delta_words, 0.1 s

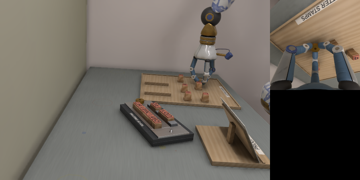R 293 317 1110, 0 100 -1, -86 0 -50, 19, tips 0 -17 145, 16 9 146, -15 9 145. Base. Camera 347, 2 32 95, 100 -6 0

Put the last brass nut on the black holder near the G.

R up 20 close 1t500527483i467481474m533480473 B500500500
